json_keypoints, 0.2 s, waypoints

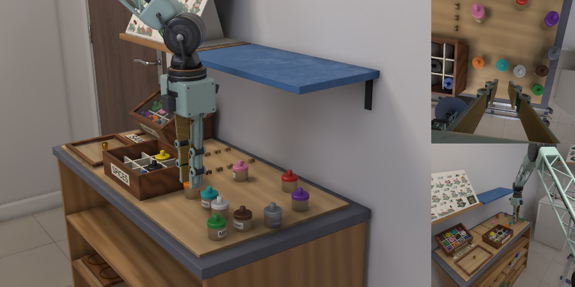R 710 -583 937, 0 2 -100, 1 -100 -2, 33. Base. Camera 58 -1771 1480, 49 81 -33, 85 -53 -4
{"arm": {"points": [710.0, -585.3, 1057.2, 709.5, -556.9, 937.6, 709.9, -609.5, 936.7]}, "base": [0.0, 0.0, 0.000]}

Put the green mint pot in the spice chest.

{"arm": {"points": [703.3, -645.5, 1052.4, 703.9, -619.3, 932.4, 704.0, -671.9, 932.4]}, "base": [0.0, -0.5, 0.000]}
